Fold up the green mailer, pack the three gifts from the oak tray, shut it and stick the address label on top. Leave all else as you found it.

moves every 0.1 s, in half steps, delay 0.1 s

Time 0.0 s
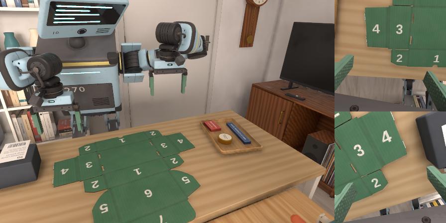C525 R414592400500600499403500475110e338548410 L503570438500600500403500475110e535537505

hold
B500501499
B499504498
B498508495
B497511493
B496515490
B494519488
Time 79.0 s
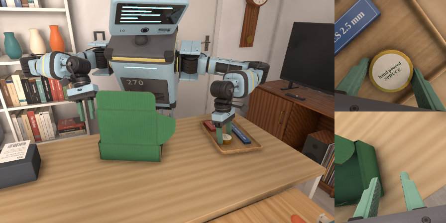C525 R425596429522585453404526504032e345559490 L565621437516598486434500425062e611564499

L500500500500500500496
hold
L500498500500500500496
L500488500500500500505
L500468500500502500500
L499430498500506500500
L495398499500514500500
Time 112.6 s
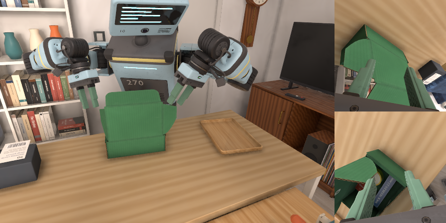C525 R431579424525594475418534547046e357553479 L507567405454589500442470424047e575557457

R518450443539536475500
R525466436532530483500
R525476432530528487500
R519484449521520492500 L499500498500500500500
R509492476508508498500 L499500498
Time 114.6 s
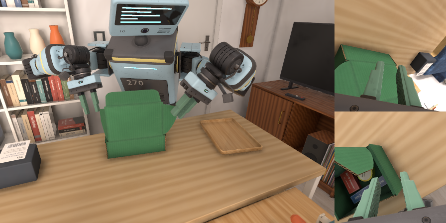C525 R434589426524590464403525498032e354559481 L510572392437578492436443449021e576564457

R547580481459474524496 L505526501484520516500
R536586458470486516500 L506528503486520515500
R522580450481494507492 L505528504484520516500
R509562460e515530494 L504530507485520518500
R504542475498500501478 L504532511487522517500e511528514
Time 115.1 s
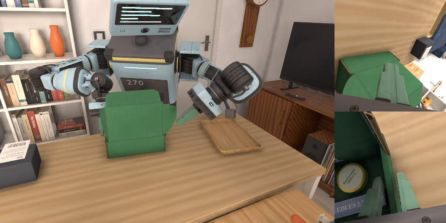C525 R445611421517577439404501474022e361571477 L512579392425565494438426472000e580573461

R503526485 L505536516486522515500
R499518491500502500500 L502538520486520515500
R499518494 L501542521487520517500
R499518494502504499500 L500536516489518513500
R499518494500510500500 L501518506494510506500
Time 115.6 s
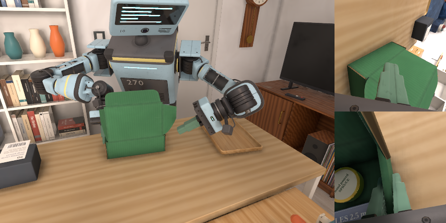C525 R445616418517576438404500473009e362573476 L512589397415552502448415495000e583583466

R499518494500516500500
R497518495502522499500
R498518497502526499500
R498520497503528501500
R499522498503522501500
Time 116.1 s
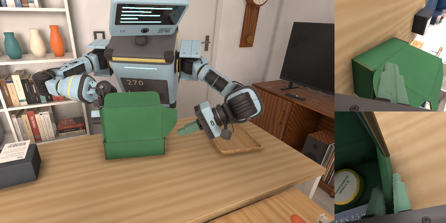C525 R445616417509576435401500486010e366574474 L512591398413550504450413500000e583584466

R497526499502516499500
R496532498
R496538498
R497540499 L499502498
hold
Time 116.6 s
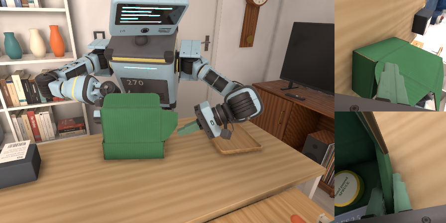C525 R446617417504575434400501495010e368576473 L512591398413550504450413500000e583584466

R496532498503506501500 L501502497
hold
hold
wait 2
L501504495
hold
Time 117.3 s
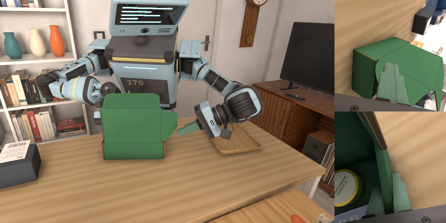C525 R446618417503576435400501496009e369576473 L512591398413550504450413500000e583584467

L500504496
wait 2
L494510522500494500500
L489516548500490500500
L489510555498490501500
L486504548496490500500
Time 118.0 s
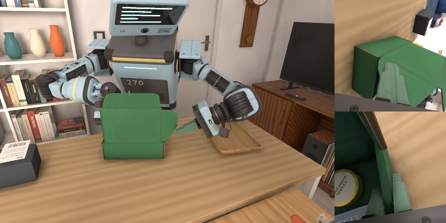C525 R446618417503576435400501496009e369576473 L511593404413550501450414498000e588586472

L482504541495488499500
L475506536495488499500
L465508532493486500500
L458510527491482501500e519494524
L454510516489482502500e510496513
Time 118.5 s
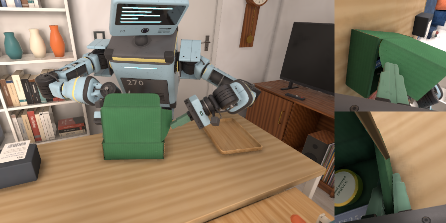C525 R446618417503576435400501496009e369576473 L506594415415550487449414497000e597586482

L452508505488482500500e500498500
L450506495488478500500
L451500487487476501500
L458498481488478500500
L470496476490484499500
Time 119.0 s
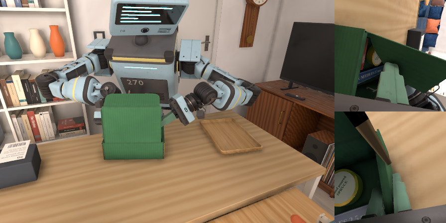C525 R446618417503576435400501496009e369576473 L493595417420547464450413497000e597586482

L484498481495492499500
R496528498503504501519 L499502494500500500500
R497522495503500501500 L530508515509512499500e518500522
R500512493503496501500 L560510534516524500500e532504546
R499496494498496501500 L583506546515528503500e547488563
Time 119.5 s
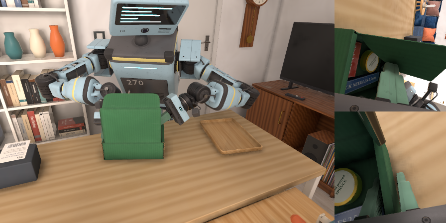C525 R446618417503577436400501495028e369576473 L491595416421547460450414497000e596588481

R498480501 L598500549514522501540
R496454521502502499500e495472499 L586466535527506491540
R497428541509502499517e487454498 L560426516542486477540
R480420549522506490500e476454507 L537414496552476469540
R465422551533512478500e463462520 L521422485554472470540
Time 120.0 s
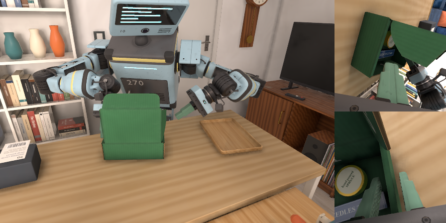C525 R445609422504579439400501494036e367570473 L513588426422559480444419481000e605578491

R458418527542524468500 L504430472553464468536
R456414496547536461500 L490440459551456468500
R456412473549542457500 L471452443549452469500
R459414462547544458500 L457460430547452470500
R475422454547546461500 L465474449531466477500
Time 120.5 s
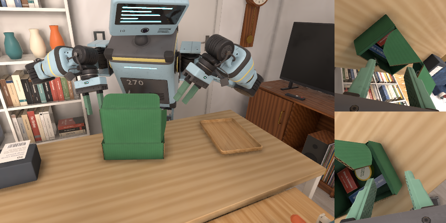C525 R434586425520593469408528526045e360562477 L513569417448585493444459428046e587567465

R497432451547546465500 L484492481511486491500
R519446449544540476500
R532462444536532486500 L504502500
R534472443533528490500
R521484460522520494500 L499500498500500500500
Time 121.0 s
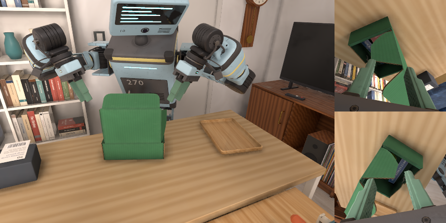C525 R435568412540592497436530570045e373554469 L508566411457590498453476415046e576561457

R509494483508510498500
hold
hold
hold
hold
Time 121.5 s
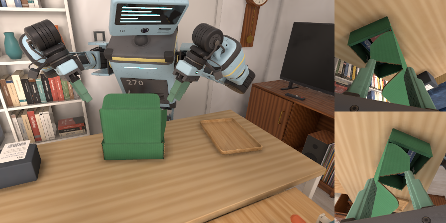C525 R438566407542591502444524579045e381550466 L508566410457590498453476415046e576561457

hold
L501500502
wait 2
R513524495500498500500 L488522495
R524548490e509518495 L475546489
R528558493 L473558490
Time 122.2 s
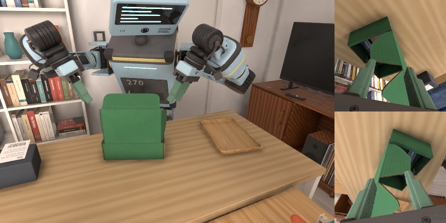C525 R439568406542591502443525579045e382551466 L507568410457590498453476415046e576561457

R527552498500500500492 L475552496499498498492
R531532505 L469530502
R532510511500500500491 L465512507500500500495
R525504515 L470506513
R518508519 L480508517
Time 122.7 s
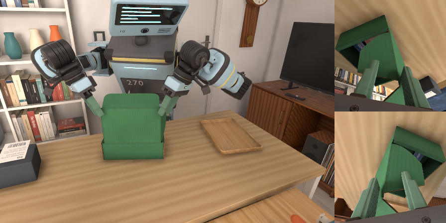C525 R447579406542591503443524578036e384557465 L499578409458591497453476415036e572567455

R510514524493500500500 L486514524493500500500
R503520528485500497500 L491520528484502500500
R499522526479496496500 L496522528479506501497
R500522523476490495500 L496524525478510502500
R500522523478488494500 L498526524478510502500e533512525
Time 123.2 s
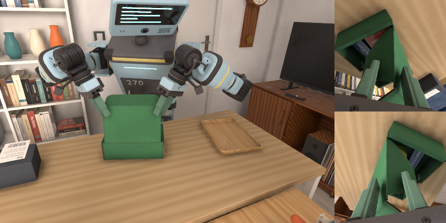C525 R449583413543590494442533575036e376563468 L495582416458590488452467419034e576570458

R497522523479490496500 L499526526479510501500
R494522522480492498500 L501524525481510500500
R494520522481492500500 L503524524482508497500
R494520522482492501500e470514520 L503524521484508496500
R496522521484492500500e472512519 L502524520484508496500
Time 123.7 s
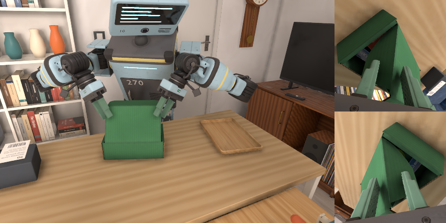C525 R448589419547586480437548560036e365570474 L495588422456586474445451432035e584574464

R497526518487494501500 L502526520486506496500
R497518515489496502514 L503526517489504497500
R498474508493496504500 L501516509
R501434502494492506500
R504438502492480514500 L500502500502502499503
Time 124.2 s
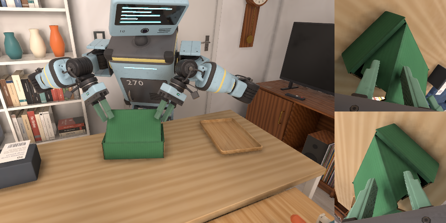C525 R447591424547584472433554551049e360572477 L496594427456583466441445441034e588576468

R503466505489470521500
R503480505486468524500 L500500500500500500500
R503482505483464526500
R509478511476452535500
R513476518473440544500e530446484
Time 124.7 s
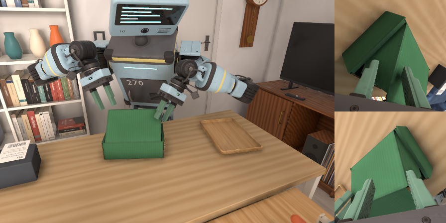C525 R448580425537589473413544524050e365562473 L496594427456584467441445441037e588576468

R518480522469434551500
R518486522469432551500
R519494521474430546500
R520498518477428544500
R523502519478426545500e529466494
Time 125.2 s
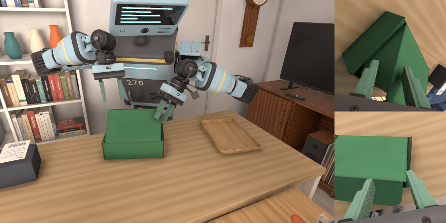C525 R453575430515592464409499458050e374550469 L496594427456584467441445441037e588576468

R526502520481426546500
R528504520483426545500
R530506519483426545500
R534510522481426546500
R533512520482432541500
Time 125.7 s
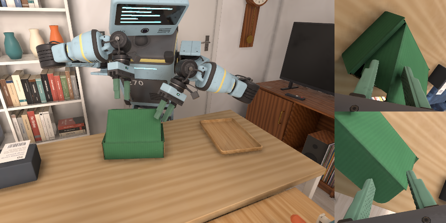C525 R460576436504588454467457416050e382542467 L496594427456584467441445441037e588576468

R521508511489458525500
R506502503
R500500500500498500500
hold
R500504500
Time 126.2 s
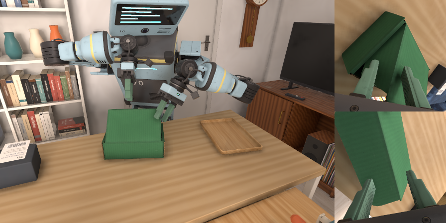C525 R465578439503585447506447415050e386540467 L496594427456584467441445441037e588576468

R497520499500498500500e491506501
R495538496500494500500e488516500 L502498496500500500509
R495542491 L519480482
R498536489 L532464467502498499500
R500522493 L517474458510492501490
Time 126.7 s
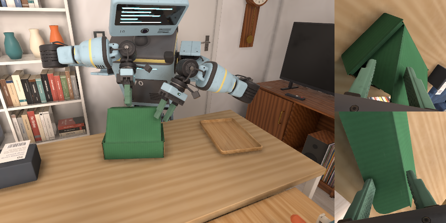C525 R464585438505585447508447416050e384543467 L497592425456584467441445441046e588576468

L491492450518484503500
L477502446524480505500
L474504444526478505500
L460504436534472506500e433490454
L440510431540466509500
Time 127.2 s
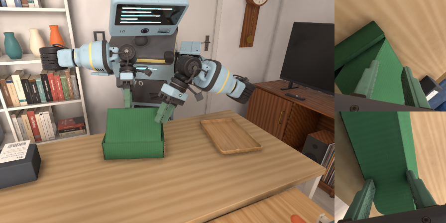C525 R464587437505585447508447416050e384545466 L496589412458587476452456424036e579574461

L426518437536468506500
L417530447529472506500
L408542454525476504500
L406556463523478503500
L439564483514486504500
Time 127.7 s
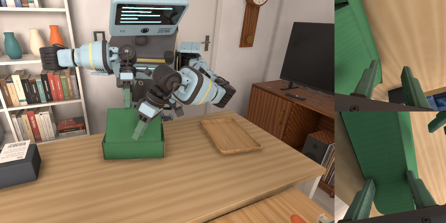C525 R464587437505585447508447416050e384545466 L476595396457590493478483404036e552573448

R501504497 L480566502
R502512492 L500552512
R503524485 L500534512e516516507
R501530478 L499516505
R503534473 L499512505
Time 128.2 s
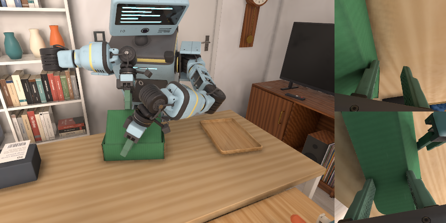C525 R464589436505585447508447416049e384546466 L468609395456590495485487402034e547579449

R503538466
R503540461 L495512512
R502538464
R501536467
R500534472
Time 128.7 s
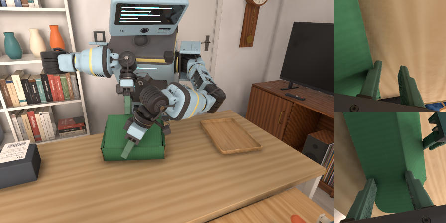C525 R465593433505584446508446416045e385549465 L468610392456589492487485402026e547579448

R500534477
R500534481
R499532482
R499528482
R499526482
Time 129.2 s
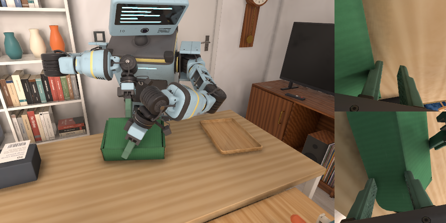C525 R465597434505584447508446416045e385551465 L469610392456589491488484402025e547579449

R499524479
hold
hold
hold
hold
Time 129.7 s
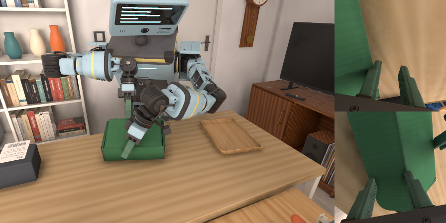C525 R465598436505585447508447416044e385552465 L469610393456589492488485402027e547579449

hold
hold
hold
R499504491
hold
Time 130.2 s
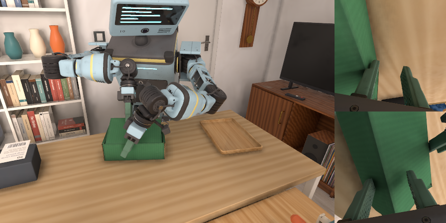C525 R465600433504585447508447415051e385553465 L468610395456590495485487402035e547580449

hold
R502496496
R503490498500502500500
R504480502
R502472508497502499500
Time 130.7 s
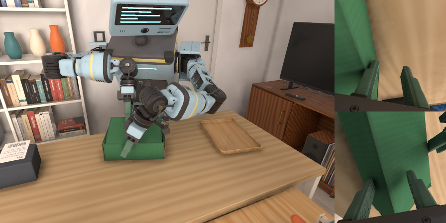C525 R465599433504586448507448415051e385552465 L468610396456590496485488402035e547580449

R500462516
R500450519e500466504
R498436513e498456508
R499430505
R500444500
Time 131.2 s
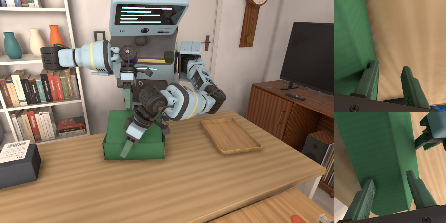C525 R465585436504585447506447415050e385545466 L468611396456590496484488402036e547580449

R500462500
R500482500
hold
hold
R500504500
R501518502
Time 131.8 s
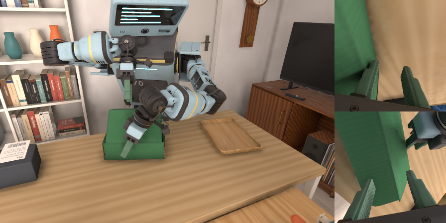C525 R465578436504585447506447415050e386540467 L468611396456590496484488402036e547580449

R501532502
R501536497
R502532492
R503528489
R501522486
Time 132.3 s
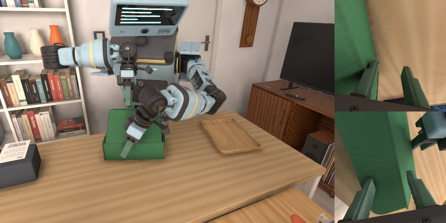C525 R465585436504585447506447415050e386544466 L468611396456590496484488402036e547580449

R501518483
R500516481
R502514480
R502514480
R502512480
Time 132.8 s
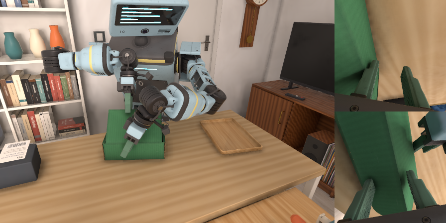C525 R465590431504585447506447415051e386548465 L468610396456590496484488402036e547580449

R502512480
R500510481
R501508483
hold
hold
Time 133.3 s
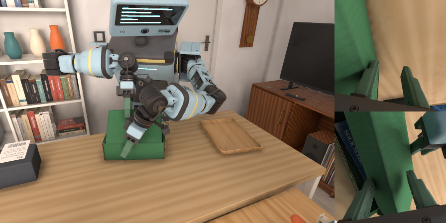C525 R466593427504585448507447415051e387550465 L468610396456590496484488402036e547580449

hold
R499514503
R500524507
R499524510e500504500
R499518510
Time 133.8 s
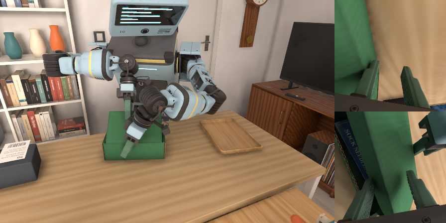C525 R466595427504585448507447415051e387551465 L468610396456590496484488402036e547580449

R499514510
R499514510
R499512510
R499510510503500501505
R499506514519500500500 L500502493500502500500
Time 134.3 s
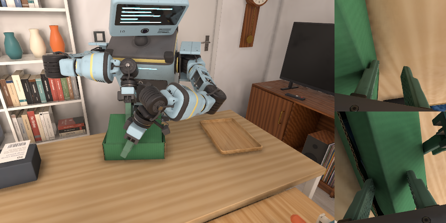C525 R466599430504585447507447415051e386552465 L468610396456590496484488402036e547580449

R499504522534500503513 L501500486500504500500
R498510524533500504500 L500492481
R498516524522500501500 L502482480
R499524522512500500500 L503464485
R497530515 L507452491
